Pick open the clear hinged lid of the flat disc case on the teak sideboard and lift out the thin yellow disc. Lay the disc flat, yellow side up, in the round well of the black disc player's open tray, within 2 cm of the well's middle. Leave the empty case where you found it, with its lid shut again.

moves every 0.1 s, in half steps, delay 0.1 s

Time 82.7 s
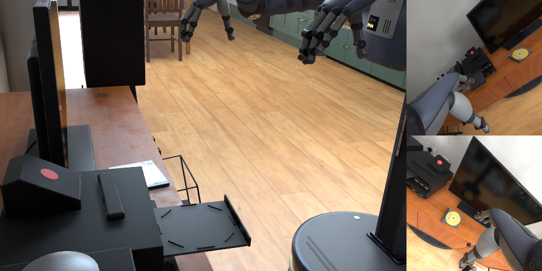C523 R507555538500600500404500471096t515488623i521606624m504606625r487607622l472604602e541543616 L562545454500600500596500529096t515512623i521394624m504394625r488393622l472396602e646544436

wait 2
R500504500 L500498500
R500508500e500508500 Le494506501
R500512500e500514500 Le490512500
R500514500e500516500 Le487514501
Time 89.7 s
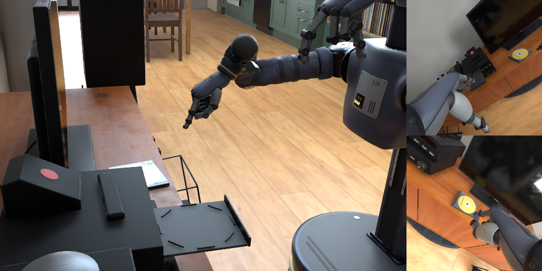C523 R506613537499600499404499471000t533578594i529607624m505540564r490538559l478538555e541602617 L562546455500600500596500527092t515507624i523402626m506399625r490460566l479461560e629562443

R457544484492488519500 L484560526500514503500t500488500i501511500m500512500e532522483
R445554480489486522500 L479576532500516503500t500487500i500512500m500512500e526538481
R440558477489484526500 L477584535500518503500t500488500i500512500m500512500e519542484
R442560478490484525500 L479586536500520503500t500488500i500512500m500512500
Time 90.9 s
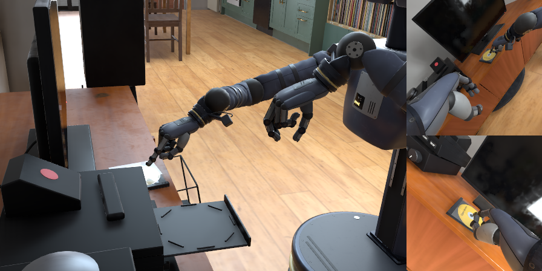C523 R481640528473595486415469456000t533578595i528607624m505540564r490538559l478537555e545617619 L548598477495600501599505488023t515473624i524435625m506434625r490460566l479461560e637585436

L479584536500518503500t501492498i499503499m500505499r500500498l500500499
L479584536500518503500t499505501i500496501m500498501r500500501l500500501
L479586536500520503500
L477586535502520504500
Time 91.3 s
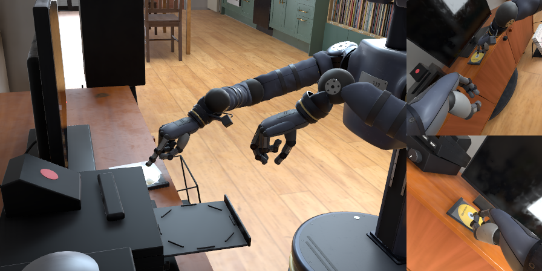C523 R481640528473595486415469456000t533578595i528607624m505540564r490538559l478537555e545617620 L543617486494600502596506474017t515468623i523436625m506436625r490460565l479461559e635592437

L477586535502518504500t500502501
L479586536500518503500e479530509
L478584538500518503500e475528511
L477582535500518503500
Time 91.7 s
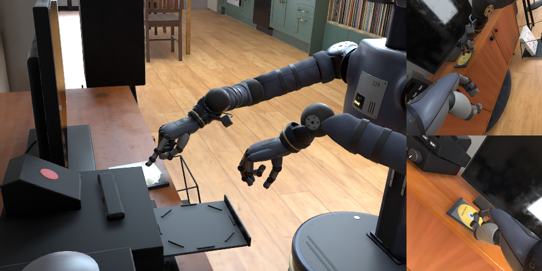C523 R481640528472595486415469456000t533578595i528607624m505540564r490538559l478537555e545617620 L538637494493600504591508460023t515472624i523434625m506434625r490460566l479461559e630600439

L478580534500518503500
L483566527500514503500
L489544519500510503500
L495524511
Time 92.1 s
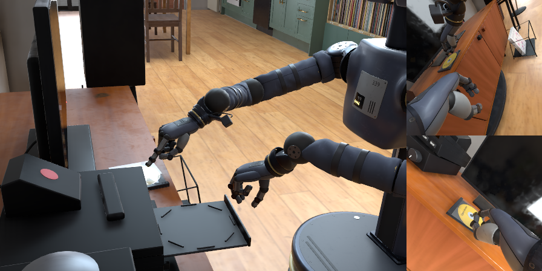C523 R480640528473595486415469456000t533578595i528607624m505540564r490538559l478537555e545617620 L534652501492600505586510449023t515472624i523434625m506434625r490460566l479461559e625606442

L498510506
hold
hold
R501512498
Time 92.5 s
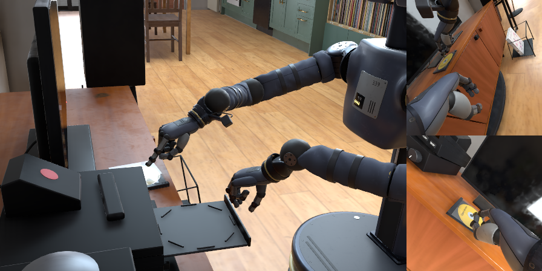C523 R481640528472595486415469456000t533578595i528607624m505540564r490538559l478537555e545617620 L533655502491599506585510448023t515472624i523434625m506434625r490460566l479461559e625607442

R501526498
R501528498
R502522501
R508510506
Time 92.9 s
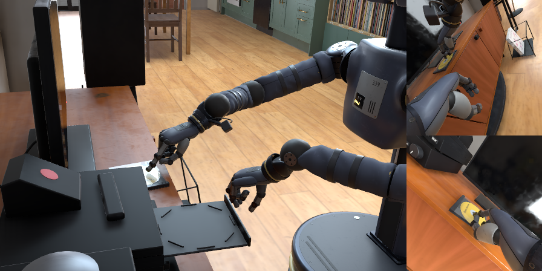C523 R481645528473595486415469456000t533578595i528607624m505540564r490538559l478537555e546619619 L533655502491599506585510448023t515472624i523434625m506434625r490460566l479461559e625607442

R515506510i501503498
R520504514i501502498
R523502516i501502498e500502524
R516496516i500502497
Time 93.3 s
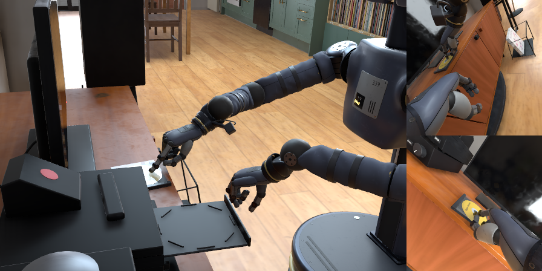C523 R484645530472595486416468457000t533578595i529609623m505540564r490538559l478537555e546621624 L533655502491599506585510448023t515472624i523434625m506434625r490460566l479461559e625607442

R502484514i500502497
R489468519i500503497
R479456526i500500499
R477458525i500499501
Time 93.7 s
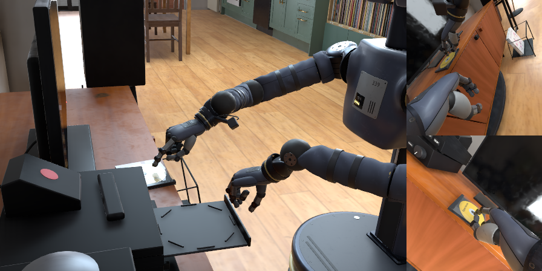C523 R484641534472595486416469456000t533578595i529612620m505540564r490538559l478537555e545618627 L533655502491599506585510448023t515472624i523434625m506434625r490460566l479461559e625607442

R482466519
R489480512
hold
hold
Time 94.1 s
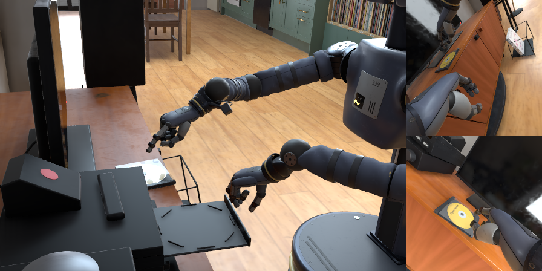C523 R480634538473595486415469456000t533578595i529610621m505540564r490538559l478537555e544615629 L533655502491599506585510448023t515472624i523434625m506434625r490460566l479461559e625607442

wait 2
Rt500494508i498499501
Rt497473523i493498502m500501503r500500501
Rt490439531i490497502m501502507r500500502l500500501
Rt485425520i491496502m501501507r500501505l500501503
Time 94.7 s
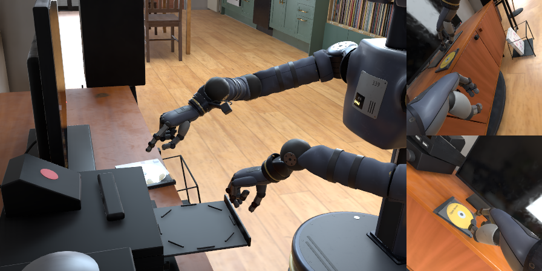C523 R480635538472595486415469456010t530550619i522609623m506541567r490538560l478537555e544615629 L533655502491599506585510448023t515472624i523434625m506434625r490460566l479461559e625607442

Rt486439505i493497501m501501506l501501503
Rt491466496m500502504
Rl501500501
Rr500501501l500500501
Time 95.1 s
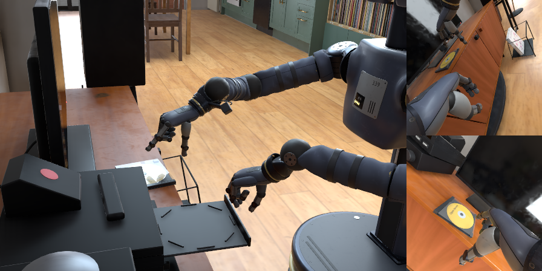C523 R480635538473595486415469456070t516490624i515606624m506543574r490539564l479538558e544615629 L533655502491599506585510448023t515472624i523434625m506434625r490460566l479461559e625607442

Rt500506501i500496501r500502502l500501502
R496498499502494501500t500515501i500488502
R490498497505488503500t500514499i500488501
R482498497508482506500t500511495i500487495r500500501
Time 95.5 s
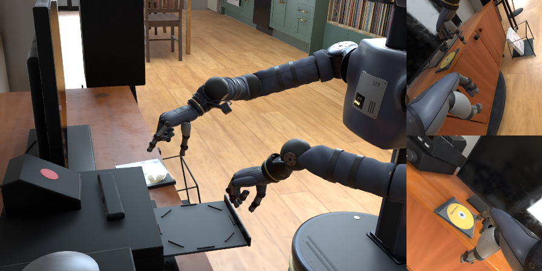C523 R479634538472595486418469452052t516502624i515594626m506544574r490540566l479539560e544615629 L533655502491599506585510448023t515472624i523434625m506434625r490460566l479461559e625607442

R475498494511474508500t500510489i500489489
R469496495512470511500t500511484i500487483
R469494495512468511500t500504491i500496492
R469496495513466509500t500504493i501497494
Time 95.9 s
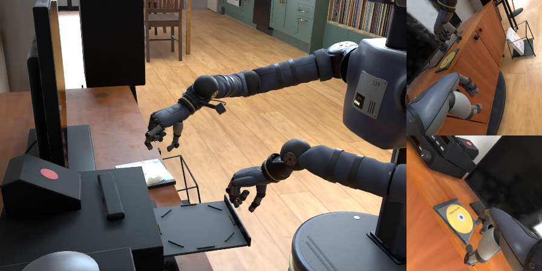C523 R473634536468594489433469433032t516514610i515579610m506544574r490540566l479539560e542611628 L533655502491599505585510448023t515472624i523434625m506434625r490460566l479461559e625607442

R469496492513466509500t499502499i500499500l500500499
R467498494512468511500t500510498i501491498m500500498r500500498l500500498
R467500494512468511500t500503499i500497499m500500499r500500499l501500500
R467508494513468509500t501507498i501493497m500500498r500500498l501500498
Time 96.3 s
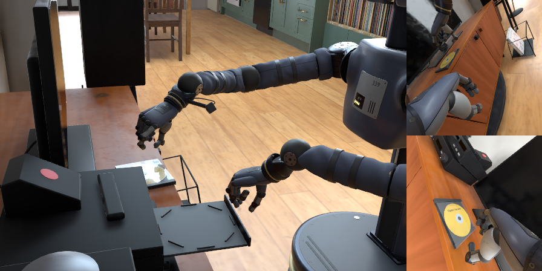C523 R465633535464593489454473415023t516521607i516573609m506544573r490540565l479539559e541606623 L533655502491599505585510448023t515472624i523434625m506434625r490460566l479461559e625607442

R467514494513470509500t500496499i499504499m500500501r500500501l500500501
R475516494509478509500i499504500l500500501
R482512497505486506500i499505500
R491508499m500500501
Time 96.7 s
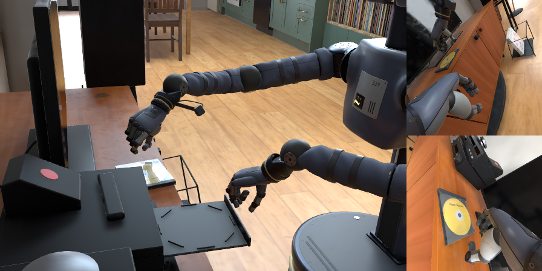C523 R460636534461591489471477407028t516517607i516577608m506544574r490540566l479539559e541604615 L533655502491599505585510448023t515472624i523434625m506434625r490460566l479461559e625607442

R498502499502498501500
hold
hold
R500512500
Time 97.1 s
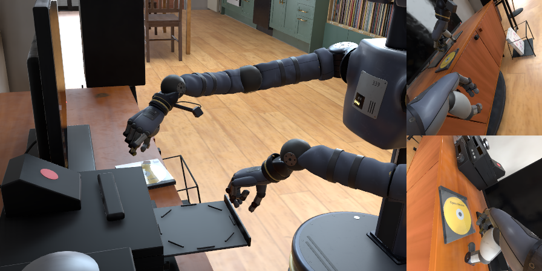C523 R459637534460591490472477407029t516517607i516577607m506544574r490540566l479539560e541604614 L533655502491599506585510448023t515472624i523434625m506434625r490460566l479461559e625607442

R503522500
R502526497
R502524497
R502520497
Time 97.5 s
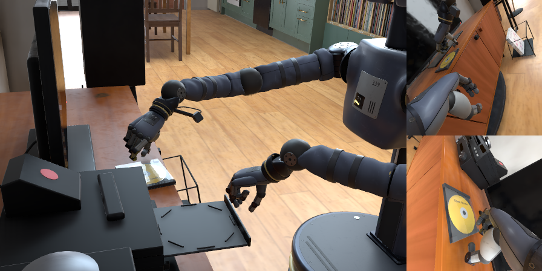C523 R460642533460591490472477407029t516517607i516577607m506544574r490540566l479539560e542607614 L533655502491599506585510448023t515472624i523434625m506434625r490460566l479461559e625607442

R502512497
R501504498
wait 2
R500502500
R500504500
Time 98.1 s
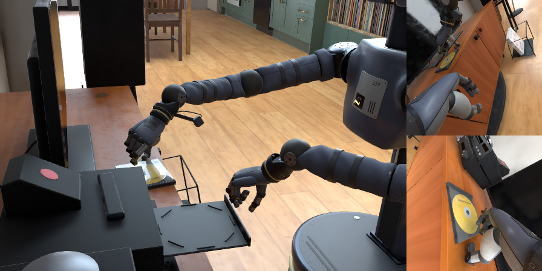C523 R460644533460591490472477407029t516517607i516577607m506544574r490540566l479539560e542608614 L533655502491599506585510448023t515472624i523434625m506434625r490460566l479461559e625607442

R500504500
hold
hold
R500498497t500499500
R499494494
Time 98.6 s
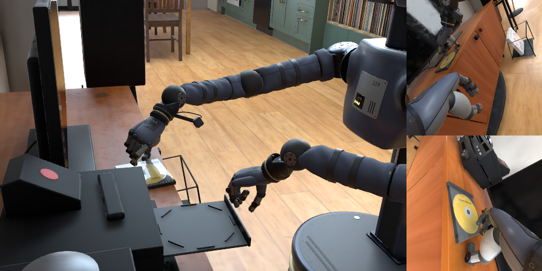C523 R460644533460591490472477407029t516517607i516577607m506544574r490540566l479539560e542608613 L533655502491599506585510448023t515472624i523434625m506434625r490460566l479461559e625607442

R501494488
R504494488
R504492491
R503488492
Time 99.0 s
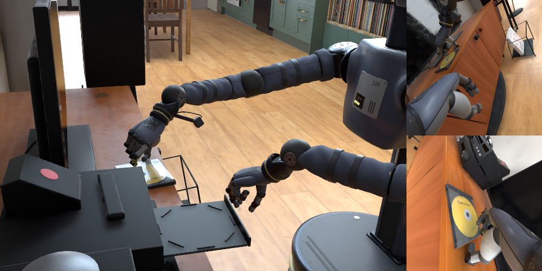C523 R460643530461591490472477407029t516516607i516577607m506544574r490540566l479539560e543607611 L533655502491599506585510448023t515472624i523434625m506434625r490460566l479461559e625607442

R503484495
R502480497e495482504
R502478497e496484502
R502478497e497490498
